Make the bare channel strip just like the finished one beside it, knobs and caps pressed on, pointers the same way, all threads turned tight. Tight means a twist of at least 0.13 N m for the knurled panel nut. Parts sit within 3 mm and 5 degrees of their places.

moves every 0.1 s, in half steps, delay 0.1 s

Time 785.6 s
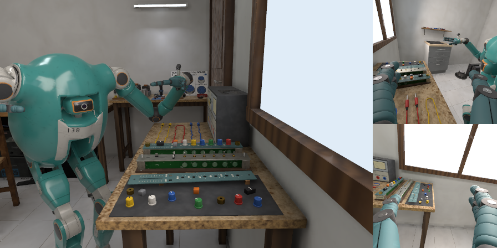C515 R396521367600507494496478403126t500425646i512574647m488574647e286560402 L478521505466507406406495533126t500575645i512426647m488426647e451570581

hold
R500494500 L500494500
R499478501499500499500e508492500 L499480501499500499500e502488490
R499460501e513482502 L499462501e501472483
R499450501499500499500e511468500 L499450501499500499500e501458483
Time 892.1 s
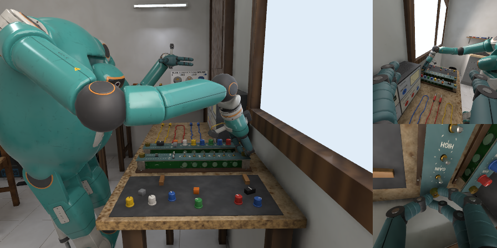C515 R544565417539587531482474595000t500488642i512512645m488494642e461520353 L486495526529508404404495471126t500575645i512426647m488426647e420543565

R500508504500558500500
R500506504500558500500i500483493
R502508504500558500500
R505508504502558499500
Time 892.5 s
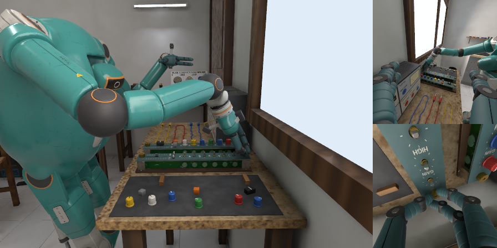C515 R543565417548587512522475594000t500488642i512511644m488494642e462523358 L486495526529508404404495471126t500575645i512426647m488426647e420543565

R507508505502556499500e503538560
R508508502500552500500e490566587
R506510499500536500500e488552570
Rt500518491i500487495m500491495e494520531
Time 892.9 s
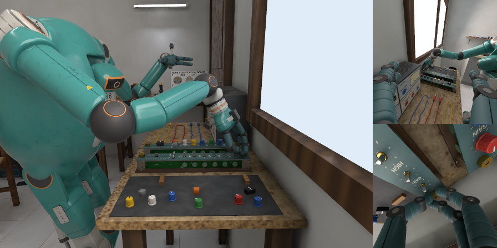C515 R542565417549587494555474579000t500489642i512508644m488494642e461533372 L486495526529508405404495471126t500575645i512426647m488426647e420543565

hold
hold
R509502495t500514493i500490496m500493496
R509498495498494501500t500505498i500497499m500498499
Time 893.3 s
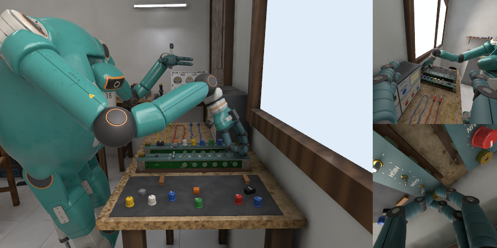C515 R542565417549587493557474578000t500489642i512509644m488494642e460533372 L486495526529507404404495471126t500575645i512426647m488426647e420543565

R510496493498456501500t500499500i500501500m500501500
R511496492499416498500t500498500i500502500m500502500
R511498492501400497500t500498500i500504500m500503500
R513498495502400499500
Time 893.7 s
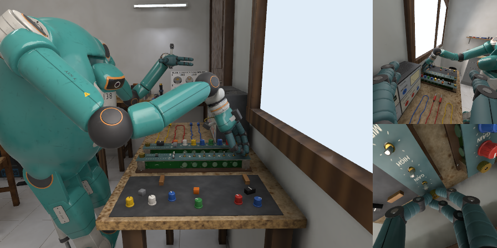C515 R543565417547587513521475594000t500486643i512511645m488495642e459530362 L486495526529507404404495471126t500575645i512426647m488426647e420543565

R511498499502402499500t500499500e515454465
R507502501502404499500e529438473
R507502501502422499500e533438489
R504502500502458499500
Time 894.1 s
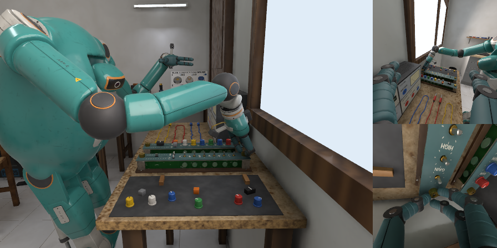C515 R544565417528587541454474585004t500484642i512513644m488497642e464518356 L487495526529508404404495471126t500575645i512426647m488426647e420543565

R501500502500486500500i500499500
hold
R500502500i500498500
Rt500494503i500504502m500508504
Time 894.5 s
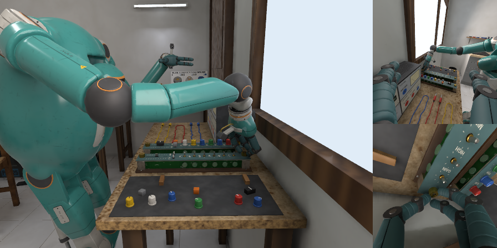C515 R544565417522587545444474579004t500484643i512513645m488497642e465517357 L487495526529508404404495471126t500575645i512426647m488426647e420543565

R500504500t500502500i500498500m500503502
R502506499t500511497i500491497m500495498
R502510499t500520491i500483493m500485492
R500508500t500519491i500483492m500486492
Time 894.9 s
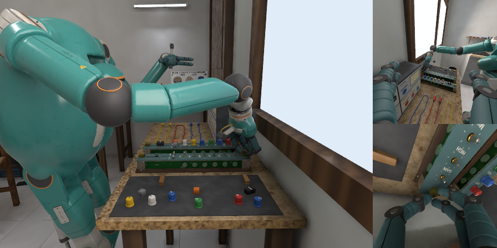C515 R545565417523587544445474579001t500487642i512513645m488498643e465517357 L487495526529508404404495471126t500575645i512426647m488426647e420543565

Ri500481492m500488494
R498506501500508500500m500490495
R496506502500530500500
R496506502500548500500t500517492i500481492
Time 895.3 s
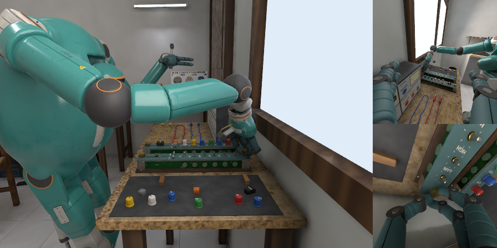C515 R545565417527587542452474584000t500488642i512513645m488494642e464518356 L487496526529508404404495471126t500575645i512426647m488426647e420543565

R496506502500556500500
R496506502500558500500
R496506502500558500500
R495508503500558500500
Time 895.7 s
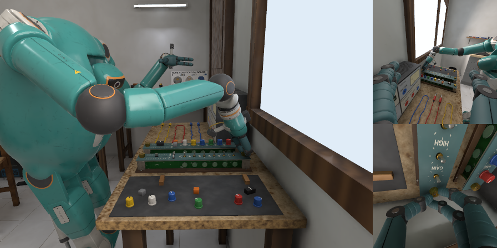C515 R544565417542587527490475596000t500488643i512513645m488494642e461521354 L486496526529508404404495471126t500575645i512426647m488426647e420543565

R496508502501558502500
R497508504503558501500
R502508504502558499500
R503508505500558500500
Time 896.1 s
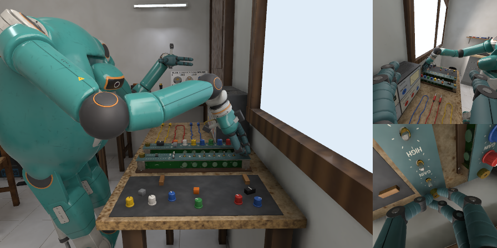C515 R543565417550586508530474592000t500488642i512512645m488494642e461525359 L486495526529508404404495471126t500575645i512426647m488426647e420543565

R503508505500558500500e502540567
R500508504500548500500e489560581
R497510504501528502500e489544556
Re495516521
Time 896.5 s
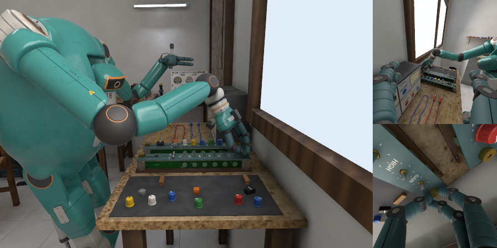C515 R543565417550586492557474578000t500488643i512513645m488493642e461533372 L486496526529508404404495471126t500575645i512426647m488426647e420543565

hold
hold
R501502502t500511495i500488496m500494497
R503498501500494500500t500502499i500498499m500499499
R506496499500454500500t500499500i500501500m500501500
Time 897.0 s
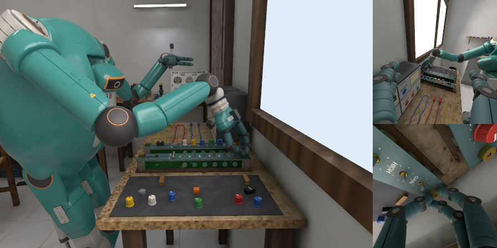C515 R543565417549587492557475578000t500488643i512513645m488494642e461533372 L486496526529508405404495471126t500575645i512426647m488426647e420543565

R505498497500414500500t500498500i500503500m500503500
R505498497502398499500t500499500i500503500m500503500
R506498499503400501500t500500499
R506500499501404502500t500501500e515448460
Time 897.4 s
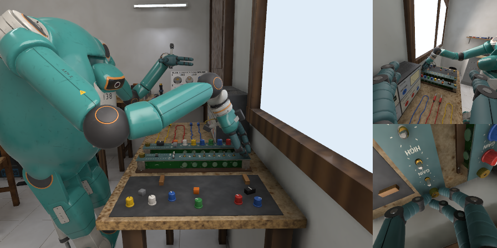C515 R544565417545587522502475597004t500485643i512516645m488496642e459528359 L486495526529508405404495471126t500575645i512426647m488426647e420543565

R505502502500406500500i500498500e529430470
R504502500502420499500e532434487
R502500499502456499500
Rt500501499
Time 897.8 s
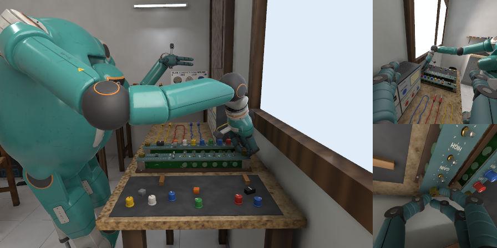C515 R545565417524587544446474580004t500485643i512515646m488497642e465516356 L487495526529508405404495471126t500575645i512426647m488426647e420543565

Rt500502499i500498499
R498502501
Rt500495503i500500501m500507504
R498504501t500502500i500496499m500503502
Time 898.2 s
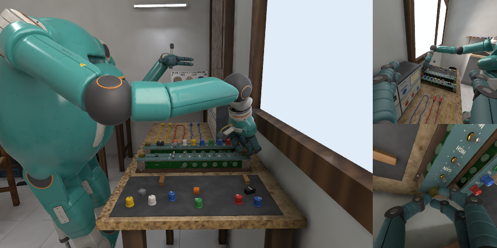C515 R545565417523586545444474579004t500485643i512515646m488499643e465516356 L487495526529508404404495471126t500575645i512426647m488426647e420543565

R497508499499500503500t500509497i500491497m500497499
R497510499t500513495i500489496m500491496
Rt500513494i500487495m500491495
Rt500514493i500485493m500492495
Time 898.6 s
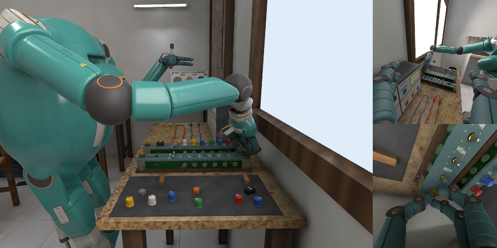C515 R545565417523587544445474579000t500488643i512514646m488496643e465516356 L487495526529508404404495471126t500575645i512426647m488426647e420543565

R496508502500508500500t500516492i500483492m500491494
R496508500500530500500t500517492i500482492
R494506501500548500500t500517492i500481492m500490495
R494506501500554500500
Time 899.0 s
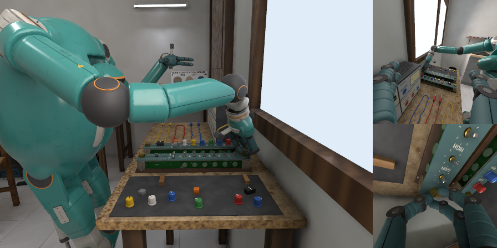C515 R545565417530587541457474586000t500489642i512513645m488495641e464517355 L487496526529508404404495471126t500575645i512426647m488426647e420543565

R494506501501556502500
R494508501501558502500t500518491
R494508501501558502500
R493508504501558502500
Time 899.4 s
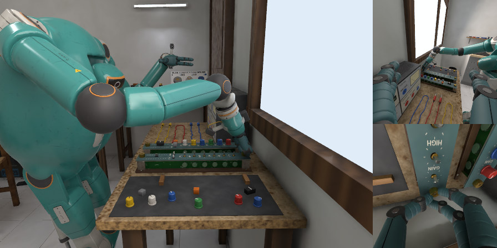C515 R544565417545586523500474597000t500488643i512513645m488494642e461520354 L487496526529508404404495471126t500575645i512426647m488426647e420543565

R495508503501558502500
R497508504500558500500
R500508504500558500500
R503506505500558500500e499552573
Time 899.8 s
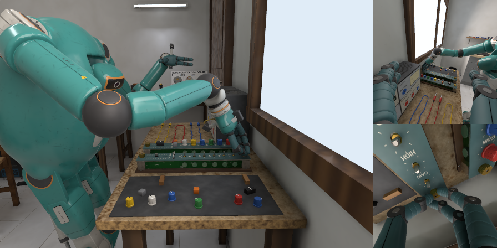C515 R543565417550587503539474588000t500489642i512512645m488494642e463524361 L486495526529507404404495471126t500575645i512426647m488426647e420543565

R502508504500548500500e485572590
R503510501501528502500e487546559
hold
Rt500517492i500486494
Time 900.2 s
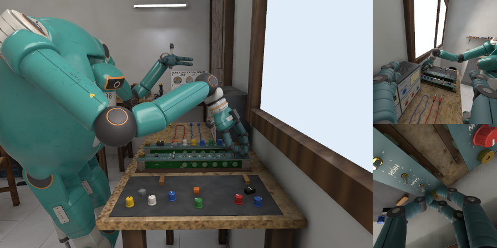C515 R543565417549587492558475578000t500489642i512510644m488494642e461533373 L486495526529507404404495471126t500575645i512426647m488426647e420543565

hold
R505506497t500510496i500491497m500495497
R505500497t500502500i500498500m500499500
R507496496500484500500t500499500i500501500m500501500
R509498495500442500500t500498500i500502500m500502500
